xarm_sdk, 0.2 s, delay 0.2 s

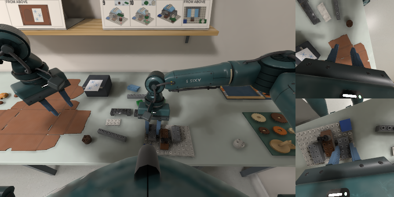R 340 -20 31, -29 3 -96, 7 100 1, 30. L 359 291 156, 0 0 -100, -79 62 0, 38. Base. Head 0 46. Camera 109 0 455, 70 0 -72, 0 -100 0
right.set_servo_cartesian([340.4, -19.6, 31.1, 179.5, -17.1, 176.0])
right.set_gripper_position(234)
left.set_servo_cartesian([358.8, 291.1, 156.1, 179.8, 0.1, -128.1])
left.set_gripper_position(296)
base.move(0.0, 0.0, 0.0)
head.move(0.0, 45.8)

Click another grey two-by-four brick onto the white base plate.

right.set_servo_cartesian([340.4, -19.5, 14.6, 179.5, -17.1, 175.9])
right.set_gripper_position(0)
left.set_servo_cartesian([359.3, 291.3, 155.7, 179.8, 0.0, -128.1])
base.move(-0.1, 0.2, 0.0)
